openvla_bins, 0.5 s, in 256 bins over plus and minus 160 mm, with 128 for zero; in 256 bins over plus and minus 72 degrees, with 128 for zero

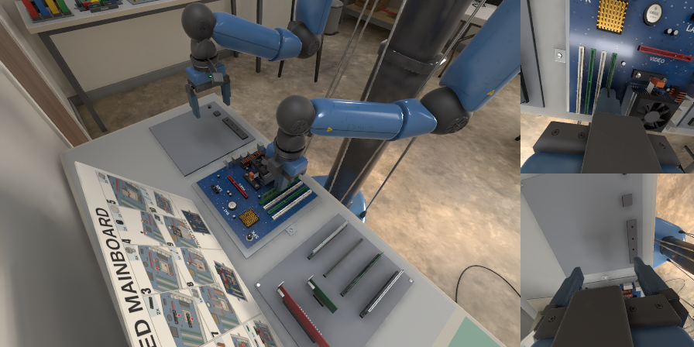R -146 -203 703, -3 62 78, 78 -47 41, 94. L 55 29 626, -6 63 77, -63 -62 47, 2. Base. Camera 556, 3 -62 -78

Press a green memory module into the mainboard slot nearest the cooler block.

128 128 128 128 128 128 254 127 133 134 129 130 127 0 128 128 128
